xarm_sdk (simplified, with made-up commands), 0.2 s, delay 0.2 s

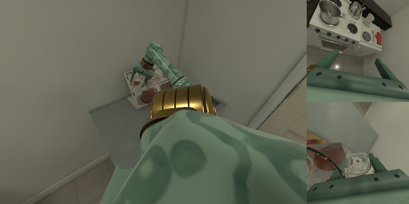R 301 -670 303, 46 5 -88, 87 14 47, 66. L 310 454 573, 68 28 -67, 64 -67 37, 110. Base. Head -77 41. Camera 64 -84 693, 18 -73 -66, -97 -23 0
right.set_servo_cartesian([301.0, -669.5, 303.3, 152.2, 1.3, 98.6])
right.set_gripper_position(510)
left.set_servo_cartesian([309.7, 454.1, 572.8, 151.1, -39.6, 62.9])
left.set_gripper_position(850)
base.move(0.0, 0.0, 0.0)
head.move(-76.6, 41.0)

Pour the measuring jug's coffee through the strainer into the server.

right.set_servo_cartesian([293.6, -669.9, 308.9, 150.3, 1.1, 98.5])
right.set_gripper_position(429)
left.set_servo_cartesian([309.2, 455.1, 572.5, 151.0, -39.5, 63.0])
